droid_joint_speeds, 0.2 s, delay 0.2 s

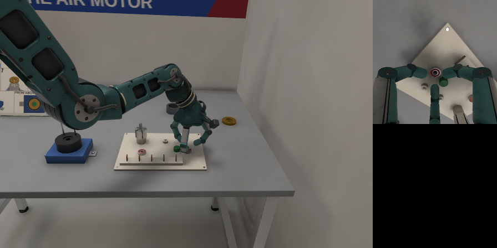R joints 8 19 74 -25 -62 -139, 537 -103 29, 0 0 -100, -73 69 0, 34, tips 0 -26 136, 22 13 136, -22 13 136. Torso joints 774. Base. Camera -51 -414 485, 76 42 -49, 50 -86 4

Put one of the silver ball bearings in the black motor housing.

[0.00, 0.01, -0.13, -0.03, 0.11, 0.06, 0.77, 0.000, 0.000, 0.000, 0.000, 0.000, 0.000, 0.000, 0.000, 0.000, 0.000, 0.000, 0.000, 0.00]
